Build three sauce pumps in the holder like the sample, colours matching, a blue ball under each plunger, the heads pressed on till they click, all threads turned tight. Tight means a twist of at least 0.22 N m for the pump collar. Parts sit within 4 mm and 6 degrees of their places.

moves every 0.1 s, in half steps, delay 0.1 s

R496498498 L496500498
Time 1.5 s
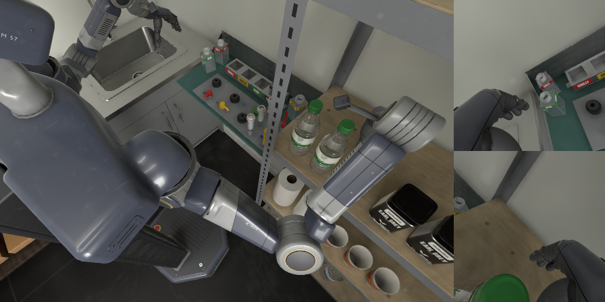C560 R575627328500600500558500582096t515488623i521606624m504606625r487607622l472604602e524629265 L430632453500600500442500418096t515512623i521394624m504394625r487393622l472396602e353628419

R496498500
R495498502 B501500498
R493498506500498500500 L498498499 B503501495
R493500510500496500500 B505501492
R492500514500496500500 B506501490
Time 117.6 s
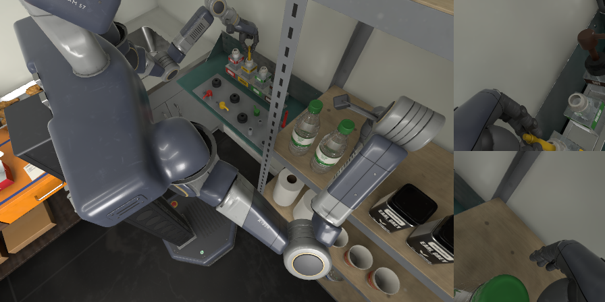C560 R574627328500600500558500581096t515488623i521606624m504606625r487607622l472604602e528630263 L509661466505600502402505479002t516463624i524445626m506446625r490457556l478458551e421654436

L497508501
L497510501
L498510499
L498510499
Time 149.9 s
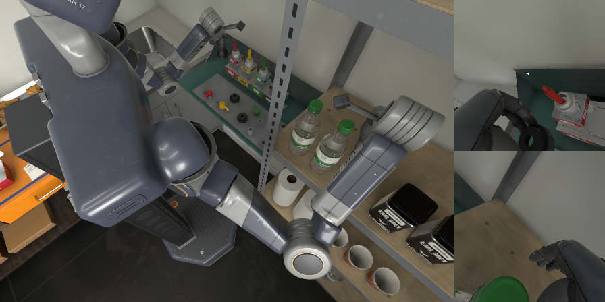C560 R575627328500600500558500581096t515488623i521606624m504606625r487607622l472604602e528630263 L482661473500600500510500400038t516484624i524429625m506431625r490459558l479460552e428656431

L541454536500468500500e603464485
L535468529500474500500r500499499l500499499e584466483
L528488526502482501500e554474487
L521510521502492501500e528488491
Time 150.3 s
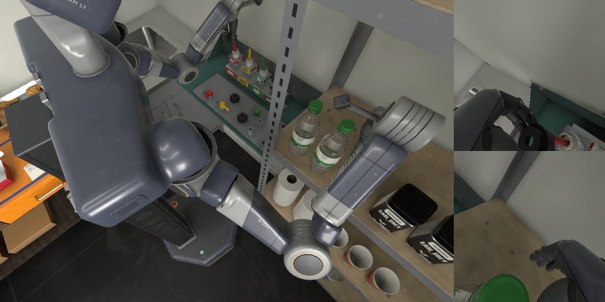C560 R575627327500600500558500581096t515488623i521606624m504606625r487607622l472604602e528630263 L491651481500600500533500406038t516484624i524429625m506431625r490458556l478459551e446649428

L509512513
L500504504501500498500
hold
hold
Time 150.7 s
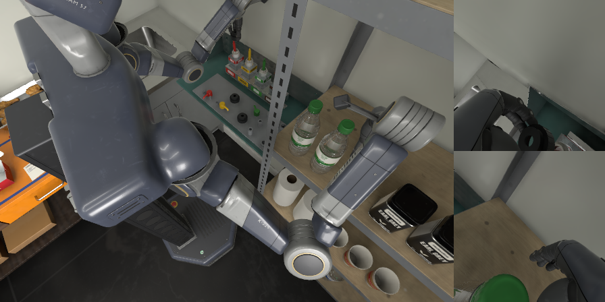C560 R575627328500600500558500581096t515488623i521606624m504606625r487607622l472604602e528630263 L494653483500600500535500406038t516484624i524429625m506431625r490458556l478458551e447648427

hold
hold
L496500500
L494504499
L492506499
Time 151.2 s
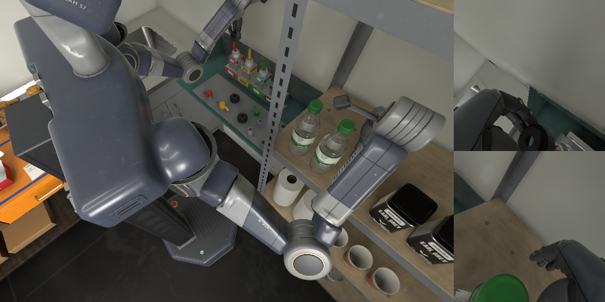C560 R575627328500600500558500581096t515488623i521606624m504606625r487607622l472604602e528630263 L494654483500600500535500406038t516484624i524429625m506431625r490458556l478458551e447649427

L493506497
L493506497499500502500
L493506497
L493508497
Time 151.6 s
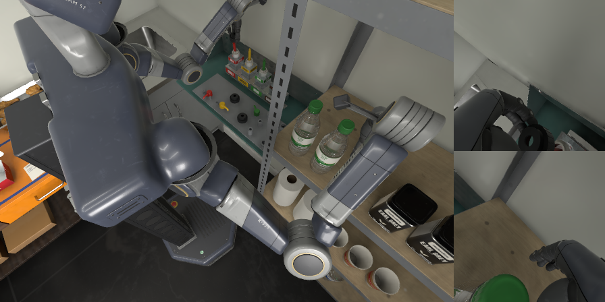C560 R574627327500600500558500581096t515488623i521606624m504606625r487607622l472604602e528630263 L493655482499600500535500406038t516484624i524429625m506431625r490458556l478458551e446650427

L494510499
L496510500
L498510499
L498510499
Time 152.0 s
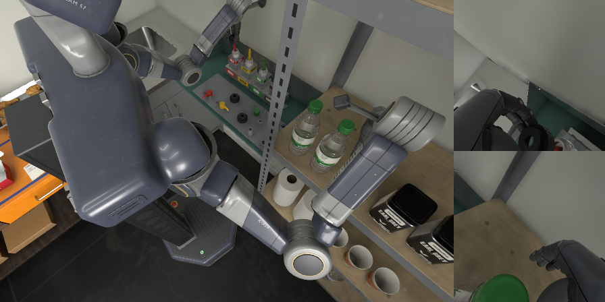C560 R575627328500600500558500581096t515488623i521606624m504606625r487607622l472604602e528630263 L492658482499600500535500406038t516484624i524429625m506431625r490458556l478458551e445651426

L498510499
L497510501
L497510501
L496508498
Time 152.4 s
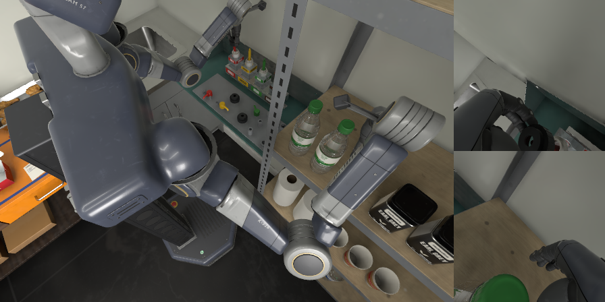C560 R575627328500600500558500581096t515488623i521606624m504606625r487607622l472604602e528630263 L492660482499600500535500406038t516484624i524429625m506431625r490458556l478458551e444652425

L496508498
L498510499
L497510501
L497510501
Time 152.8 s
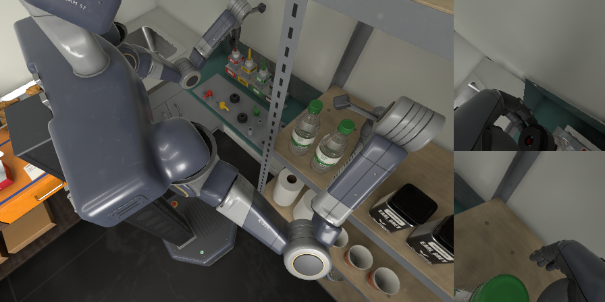C560 R574627328500600500558500581096t515488623i521606624m504606625r487607622l472604602e528630263 L492662482499600500535500406038t516484624i524429625m506431625r490458556l478458551e444653424

L496508500
L496508498
L498506499
L498506499
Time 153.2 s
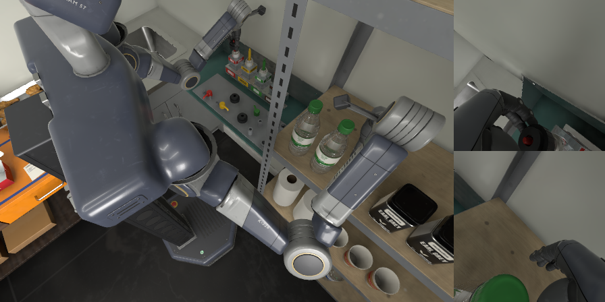C560 R575627328500600500558500581096t515488623i521606624m504606625r487607622l472604602e528630263 L492664482499600500535500406038t516484624i524430625m506431625r490458556l478458551e443654424

L497508501
L497510501
L499514502
L497500501
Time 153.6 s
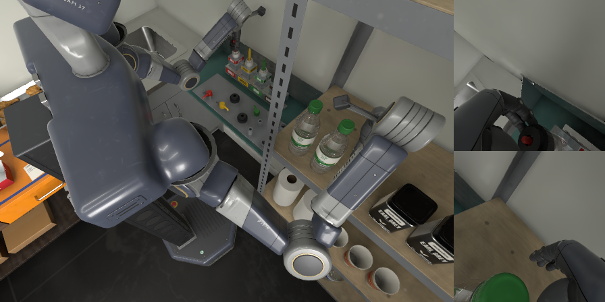C560 R574627327500600500558500581096t515488623i521606624m504606625r487607622l472604602e528630263 L492665482500600501535501406038t516484624i524430625m506431625r490458556l478458551e443654424

L496500498
hold
hold
hold
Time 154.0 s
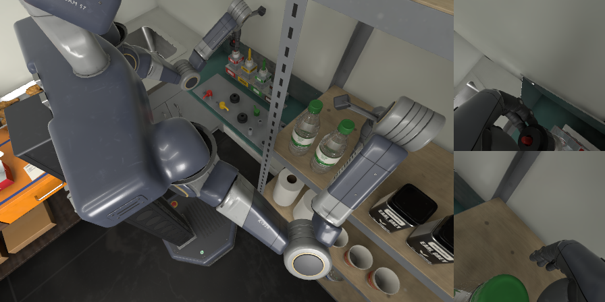C560 R575627328500600500558500582096t515488623i521606624m504606625r487607622l472604602e528630263 L492665482499600500535500406038t516484624i524430625m506431625r490458556l478458551e443654424

hold
L496500498
L495498498498500499500
L494496499
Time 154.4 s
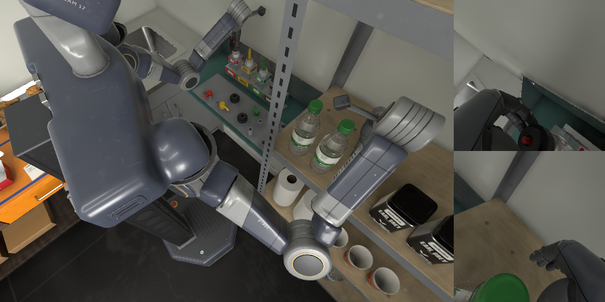C560 R574627327500600500558500581096t515488623i521606624m504606625r487607622l472604602e528630263 L492664482499600500535500406038t516484624i524430625m506431625r490458556l478458551e443654424

L493494501498498499500
L493492501
L496496500498500499500
L498502499
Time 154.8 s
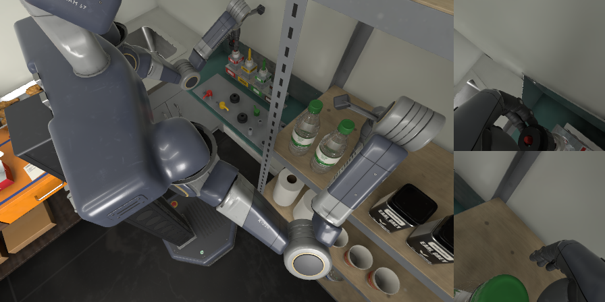C560 R575627328500600500558500581096t515488623i521606624m504606625r487607622l472604602e528630263 L491664482500600499536499407038t516484624i524430625m506431625r490458556l478458551e443654424

L498506499
L498508499
L497508501
L498510499
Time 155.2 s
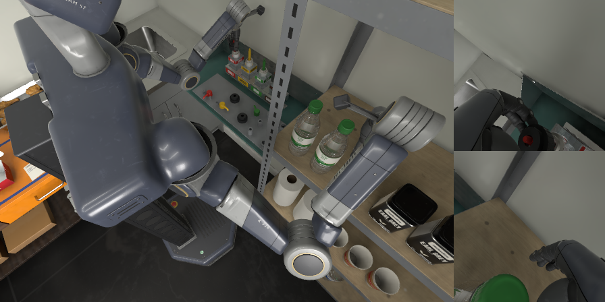C560 R575627328500600500558500581096t515488623i521606624m504606625r487607622l472604602e528630263 L491665482500600498535498406038t516484624i524430625m506431625r490458556l478458551e443654424

L500508500
L502508501
L501508503
L499508502
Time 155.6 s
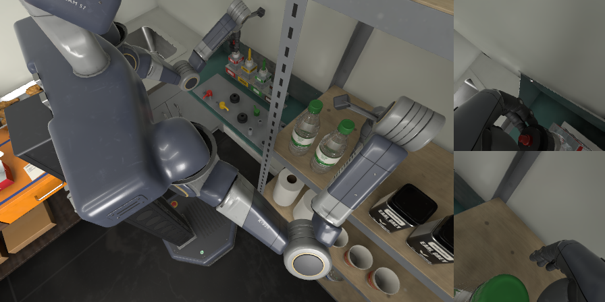C560 R575627328500600500558500581096t515488623i521606624m504606625r487607622l472604602e528630263 L492667482500600498535498406038t516484624i524430625m506431625r490458556l478458551e443655423

L500508500
L500508500
L499508502
L497508501
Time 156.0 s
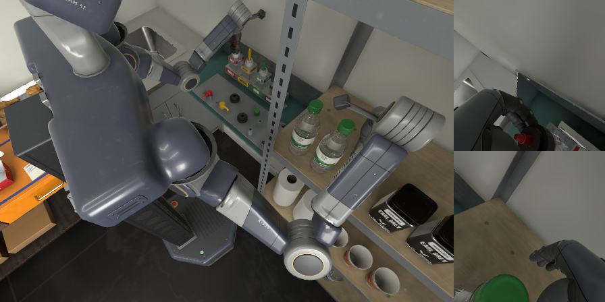C560 R575627328500600500558500581096t515488623i521606624m504606625r487607622l472604602e528630263 L493669482500600498535498406038t516484624i524430625m506431625r490458556l478458551e443655423

L498508499
L498508499
L497508501
L496508500
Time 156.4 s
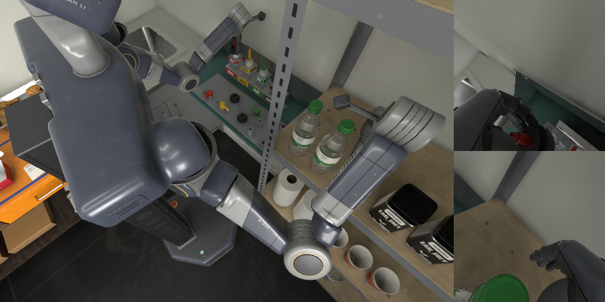C560 R575627328500600500558500581096t515488623i521606624m504606625r487607622l472604602e528630263 L493671482500600498535498406038t516484624i524430625m506431625r490458556l478458551e442656422

L496510500
L498510499
hold
hold
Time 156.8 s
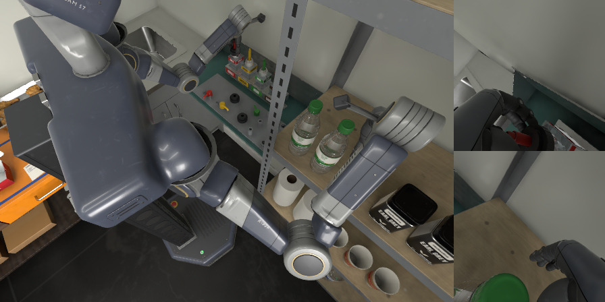C560 R574627327500600500558500581096t515488623i521606624m504606625r487607622l472604602e528630263 L493672483500600498535499406038t516484624i524430625m506431625r490458556l478458551e442656422

hold
hold
L501504498500544500500t501482497i498508498m500508498r500499500
L503504499501586498500t502479496i498510498m500509497
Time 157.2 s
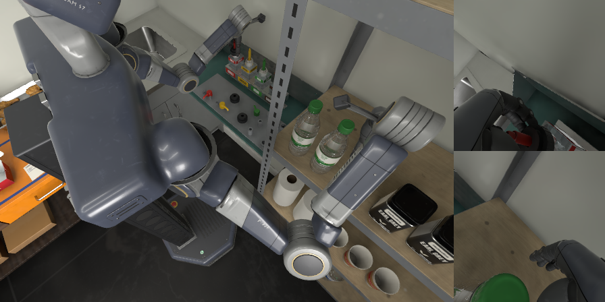C560 R575627327500600500558500581096t515488623i521606624m504606625r487607622l472604602e528630263 L493672483500600499531499405038t516484624i524430625m506431625r490458556l478458551e440658421

L501504498501602498500
L499504497500604500500t501479496
L500504496500606500500t500479496
L500506496498606499500e459502519
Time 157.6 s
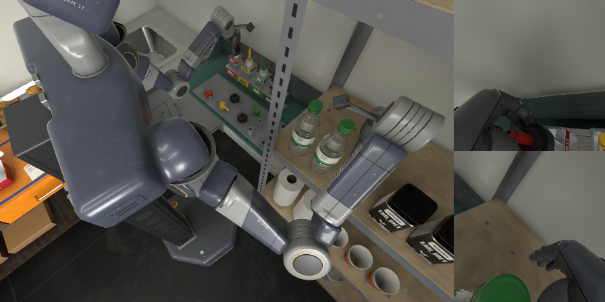C560 R574627328500600500558500581096t515488623i521606624m504606625r487607622l472604602e528630263 L493672483499600500458499409038t518483624i523429625m506431625r490457556l478458551e428663420

L500504496498604499500
L497502497498604499500
L496502498498604499500
L495502498498604499500t498480496
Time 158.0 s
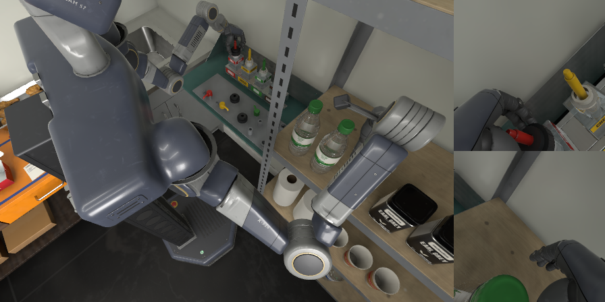C560 R575627328500600500558500581096t515488623i521606624m504606625r487607622l472604602e528630263 L494673483499600500406499465038t517483624i523429625m506431625r490457556l478458551e424659429

L495502498498606499500
L495500498500606500500
L495500498500604500500
L496500498500596500500
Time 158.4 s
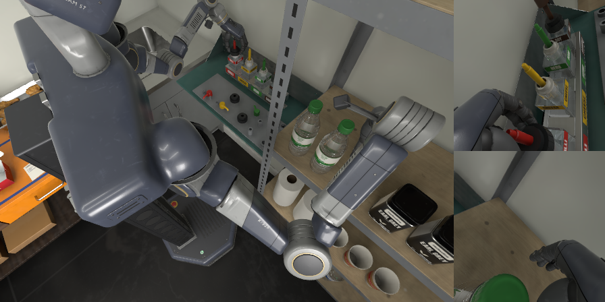C560 R575627327500600500558500581096t515488623i521606624m504606625r487607622l472604602e528630263 L494673482499600501409499541038t516483624i523429625m506431625r490457556l478458551e429645442

L496498500498560499500
L494498499498522499500
hold
hold
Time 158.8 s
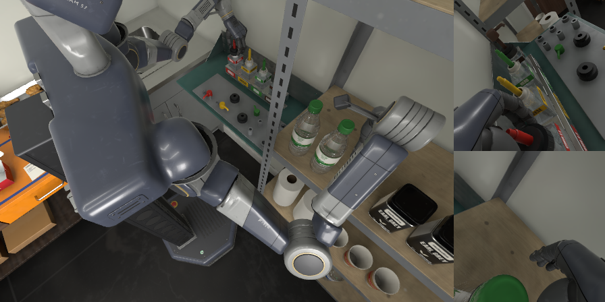C560 R575627328500600500558500581096t515488623i521606624m504606625r487607622l472604602e528630263 L494673482500600500430500571038t516483624i523429625m506431625r490457556l478458551e432637445

hold
hold
L498500499502498501500t500487498i499507499m500506499
L498500499502488501500t500497500i500502500m500502500
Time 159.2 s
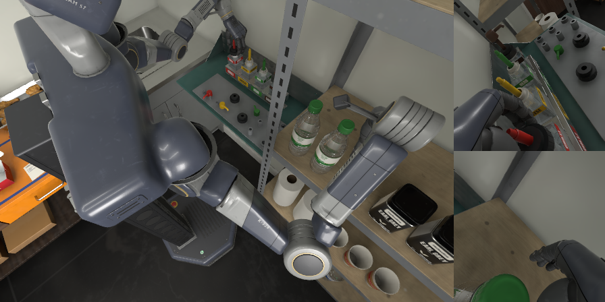C560 R574627328500600500558500581096t515488623i521606624m504606625r487607622l472604602e528630263 L494673482500600500430500571038t515483624i523429625m506431625r490457556l478458551e432637445

L496500500500452500500t500501500i500499500m500499500
L496500500500418500500t501502500i500498500m500498500
L496500500500402500500t501503500i500496500m500497500
L496500498500398500500t501503500m500498500
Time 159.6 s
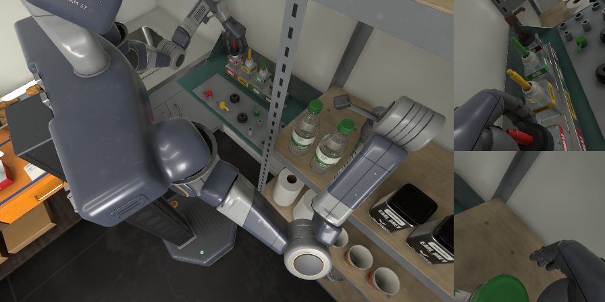C560 R574627328500600500558500581096t515488623i521606624m504606625r487607622l472604602e528630263 L494673483499600500406499535043t515485624i523427626m506428625r490457556l478458551e426651437

L498500499500398500500
L501500498500398500500t500499500m500499499
L501498498500398500500t500499500
L499498497500400500500
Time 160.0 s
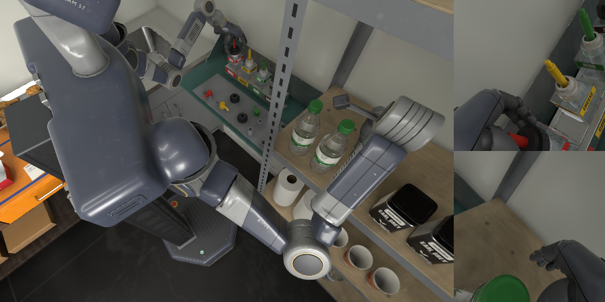C560 R574627328500600500558500581096t515488623i521606624m504606625r487607622l472604602e528630263 L494673482499600500409499459047t515487624i524424626m506425625r490457556l478458551e424662425

L498498499500400500500
L498500499500398500500m500501500
L498500499499398502500e539490496
L497500501499398502500t500499500i500498500m500498501r500502503l500501501
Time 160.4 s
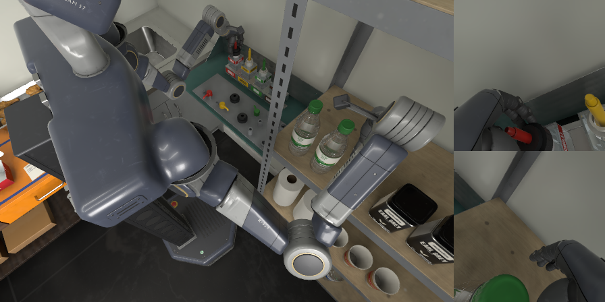C560 R574627328500600500558500581096t515488623i521606624m504606625r487607622l472604602e528630263 L494673482500600499462499407047t516486624i524424626m506425625r490457556l478458551e430663420

L497500501499398502500m500497500
L498500499500404500500r500502503l500501501
L498498499502440501500r500502503l501501505
Lt499499500r500502503l501501504
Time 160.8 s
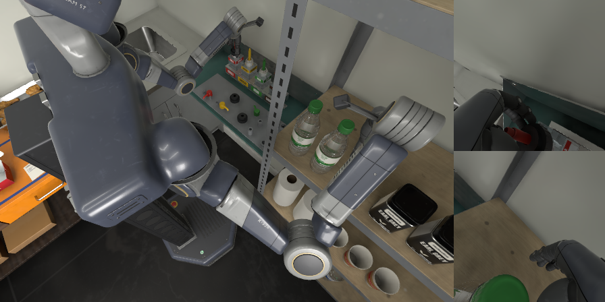C560 R575627328500600500558500581096t515488623i521606624m504606625r487607622l472604602e528630263 L494673482501600500532499405048t516485624i524422626m506422625r490459559l478460552e442657421

Lr500500505
Ll500500502
Lr500499503
Lr500500502l500500502
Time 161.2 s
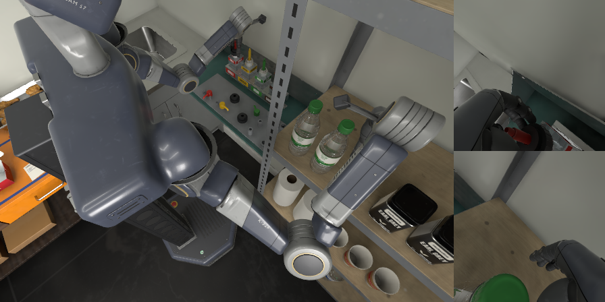C560 R574627327500600500558500581096t515488623i521606624m504606625r487607622l472604602e528630263 L494673482500600500535500406048t515485624i524422626m506422625r490460564l479460556e442657421

Ll500500502
L497500501r500500501
L496500500
Ll501500501
L496500498500498500500
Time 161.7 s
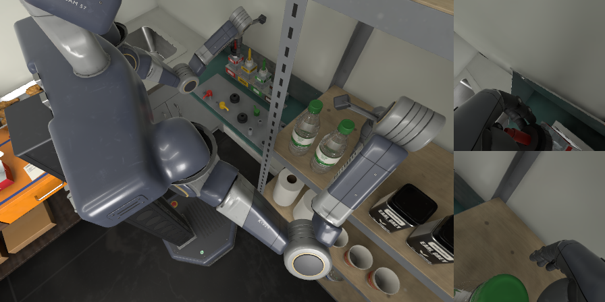C560 R575627328500600500558500581096t515488623i521606624m504606625r487607622l472604602e528630263 L494673482500600500535500406047t515485624i524422626m506422625r490460566l478460559e442657421

hold
L499500502500502500500t500495500i500505500m500504501
L499498502500506500500
L499498502498530499500t500495500i500505500m500504500
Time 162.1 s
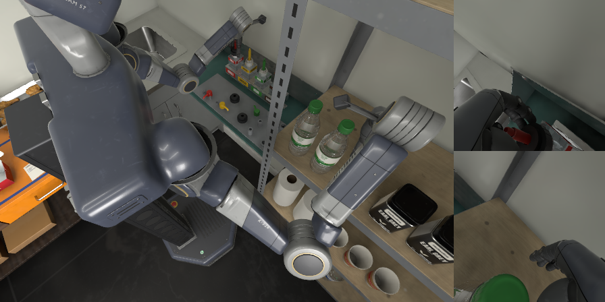C560 R575627327500600500558500581096t515488623i521606624m504606625r487607622l472604602e528630263 L494673483500600500534500406044t515483624i524425626m506424625r490460566l479460559e442657421

L497500501498568499500t500501500i500501500m500506500
L496500500500592500500t500497499i500502499m500502499e440530497
L496500498501600498500t500489498i500505499m500505499r500499498l500500499
L496500498501602498500t500480496i499509498m500507497r500500497l500500497
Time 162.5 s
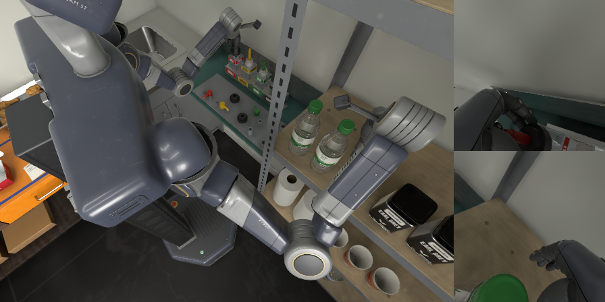C560 R575627327500600500558500581096t515488623i521606624m504606625r487607622l472604602e528630263 L494673483499600499482499402041t516483624i524426625m506427626r490460566l479460559e431662421

L498498499501602498500t500479495i499510498m500509497
L498498499500600500500i499511498m500510497r500500497
L497498501498600499500t500480496r500500497l501500498
L497498501498602499500l501499498
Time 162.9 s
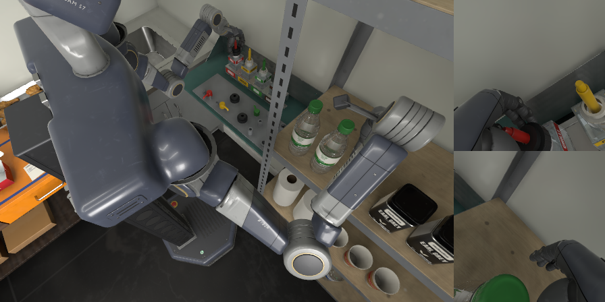C560 R574627328500600500558500581096t515488623i521606624m504606625r487607622l472604602e528630263 L494674482499600500419499441038t516480624i524427625m506427625r490460562l479460556e424662425

L497498501499602497500r500500497l500499498
L498498499499602497500
L498498499498602499500r500500497l500500498
L498498499500602500500
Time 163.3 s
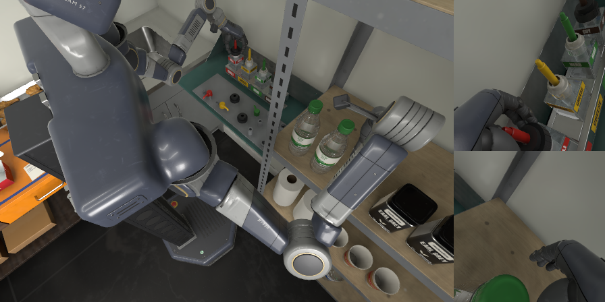C560 R574627328500600500558500581096t515488623i521606624m504606625r487607622l472604602e528630263 L494674483499600500401499514038t516480624i524427625m506427625r491460559l479459554e426651437

L498498499500602500500r500499498l500499498
L496496498500578500500
L496496498499536497500
Lt500483497i498509499m500508498r499499499l500499499
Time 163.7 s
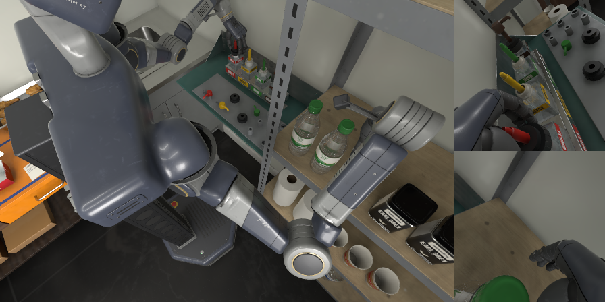C560 R575627328500600500558500581096t515488623i521606624m504606625r487607622l472604602e528630263 L494673483499600500429499570038t515480624i524427625m506427625r491459557l478459552e433637446

Lt499486497i499507499m500507498
Lr499499499
Lr500498499
hold
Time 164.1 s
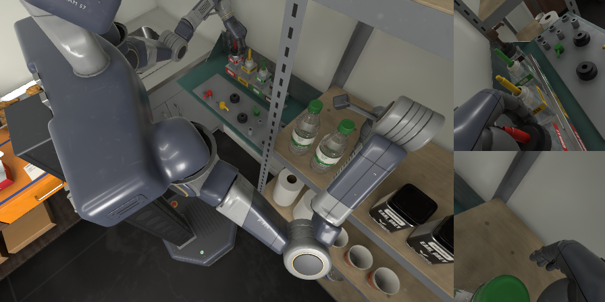C560 R574627328500600500558500581096t515488623i521606624m504606625r487607622l472604602e528630263 L494673483500600500429500571039t515481624i524427626m506427625r490458556l478458551e432637445

L499496497502502501500
L499496497
Lt501485497i499508498
Lt501486497i499507498
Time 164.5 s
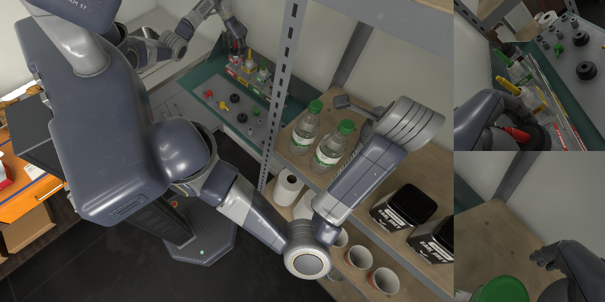C560 R574627328500600500558500581096t515488623i521606624m504606625r487607622l472604602e528630263 L494673483499600501430499571039t515481624i524427625m506427625r490457556l478458551e433637445

hold
Lt500489498i499505499m500505499
L498498499500496500500t500496500i500502500m500502500
L498498499500488500500t500501500i500499500m500499500
L496498498500454500500t500502500i500498500m500498500
L496500498500418500500t500503500i500497500m500497500
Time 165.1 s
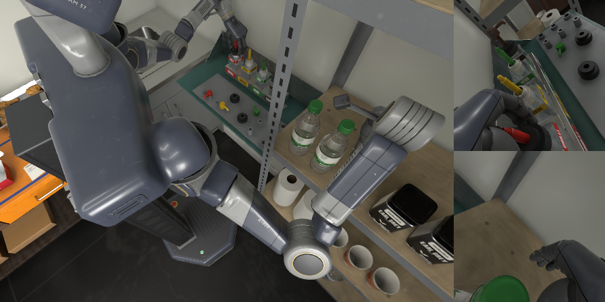C560 R575627328500600500558500581096t515488623i521606624m504606625r487607622l472604602e528630263 L494673483499600501424499565042t515482624i524426625m506426626r490457556l478458551e430642443

L496500498500402500500i500497500m500497500
L497498497500398500500
L499498497500398500500i500498500r500501502l500501501e477556444
L501498498500398500500r500502504l500502503
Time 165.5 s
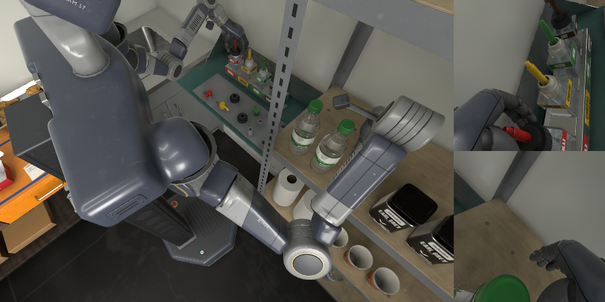C560 R574627328500600500558500581096t515488623i521606624m504606625r487607622l472604602e528630263 L494673483499600500400499496047t515485624i524423625m506422626r490457556l478458551e424657431

L500498500500398500500r500503505l501502506
L499500497500400500500t500499500i499500500r500501506l500501503
L499500497500400500500l501502503
L498498499500398500500r500500502l501501503
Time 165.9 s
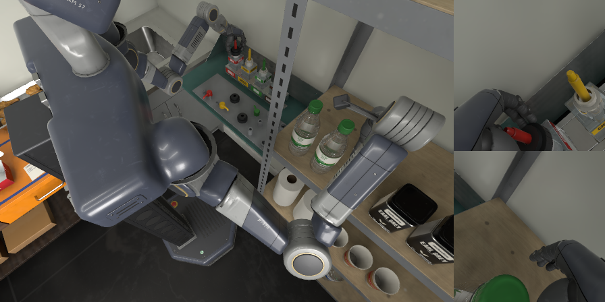C560 R574627328500600500558500581096t515488623i521606624m504606625r487607622l472604602e528630263 L494673483499600499431499428047t515485624i524422625m506422626r490460562l478460556e426663422

L498498499500398500500r500500502l501501503
L498500499500398500500r500500502
L500500500499398502500r500500502l500500502
L498500499499406502500r500500502l500500501
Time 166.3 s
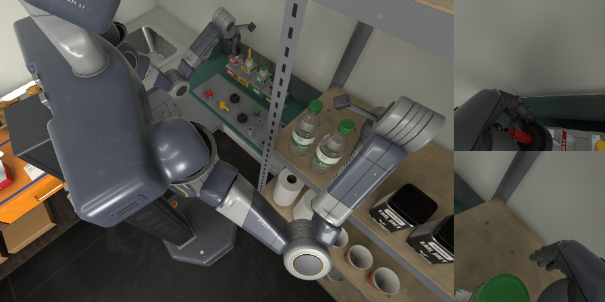C560 R574627328500600500558500581096t515488623i521606624m504606625r487607622l472604602e528630263 L494673483501600499500499400047t515484624i523422625m506422626r490459565l479461559e436660421

L498498499501442503500
L498498499501480503500
L496498498500496500500
hold
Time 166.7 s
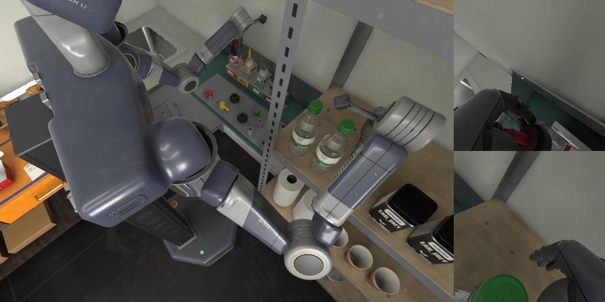C560 R575627328500600500558500581096t515488623i521606624m504606625r487607622l472604602e528630263 L494673483500600500536500407047t515484624i523422625m506422626r490459566l479461560e442656422

hold
hold
hold
L497500501
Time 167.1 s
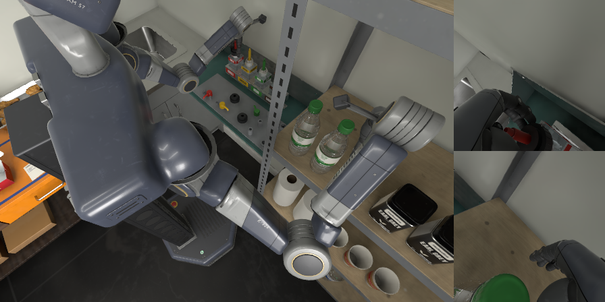C560 R574627327500600500558500581096t515488623i521606624m504606625r487607622l472604602e528630263 L494673482500600500536500407047t515484624i523422625m506422626r490459566l479461560e442656422

hold
hold
hold
L497500501500504500500t500495500i500505500m500506500
L496500500500514500500
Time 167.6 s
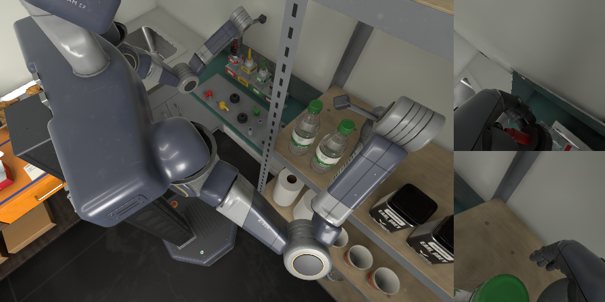C560 R574627327500600500558500581096t515488623i521606624m504606625r487607622l472604602e528630263 L494673483500600500535500406047t515484624i523422625m506422626r490459566l479461560e442656422

L496500500498548499500t500495500i500505500m500506500e464518501
L497500501498582499500t500499500i501500500m500501499
L496500500500598500500t500492499i500503500m500504499r500500499l500500499
L496500500500602500500t500484497i499506499m500507498r500500497l501500497
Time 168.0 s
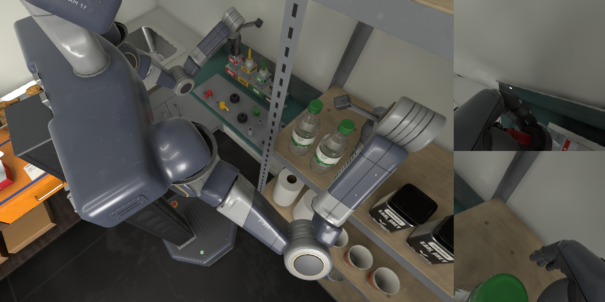C560 R575627327500600500558500581096t515488623i521606624m504606625r487607622l472604602e528630263 L494673483500600499492499400041t516482625i524426625m506426626r490459566l479461560e432662421

L497500501500602500500t500478495i499510498m500510497
L497500501501602498500t500480495r500500497
L497500501499602497500t500479495i499511498m500512497r500500497l501500497
L497500501499602497500
